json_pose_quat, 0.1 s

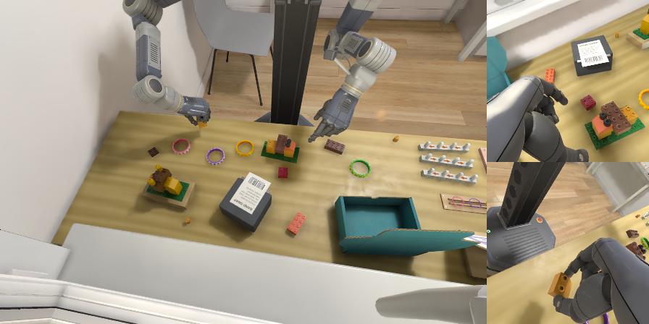R 334 -300 830, 0 0 -100, -51 86 0, 16, tips 15 25 124, 15 67 125, 7 45 63, -10 42 56, -22 42 51. L 390 87 913, -7 -40 -92, -99 17 0, 48, tips 15 -4 124, 15 -90 126, 6 -44 74, -10 -40 66, -21 -39 60. Base. Camera 869 -10 1521, -48 -14 -87, -16 98 -7
{"right": {"position": [0.334, -0.300, 0.830], "rotation": [0.001, 0.264, -0.964, 0.001], "gripper": 0.016, "thumb": [0.015, 0.025, 0.124], "index": [0.015, 0.067, 0.125], "middle": [0.007, 0.045, 0.063], "ring": [-0.010, 0.042, 0.056], "little": [-0.022, 0.042, 0.051]}, "left": {"position": [0.390, 0.087, 0.913], "rotation": [0.156, 0.631, -0.748, 0.133], "gripper": 0.048, "thumb": [0.015, -0.004, 0.124], "index": [0.015, -0.090, 0.126], "middle": [0.006, -0.044, 0.074], "ring": [-0.010, -0.040, 0.066], "little": [-0.021, -0.039, 0.060]}, "base": [0.000, 0.000, 0.000]}

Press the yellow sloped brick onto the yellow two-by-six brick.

{"right": {"position": [0.337, -0.283, 0.832], "rotation": [0.001, 0.184, -0.983, 0.000], "gripper": 0.001, "thumb": [0.016, 0.038, 0.121], "index": [0.017, 0.054, 0.121], "ring": [-0.011, 0.042, 0.056], "little": [-0.021, 0.041, 0.051]}, "left": {"thumb": [0.015, -0.003, 0.124], "little": [-0.021, -0.039, 0.059]}}
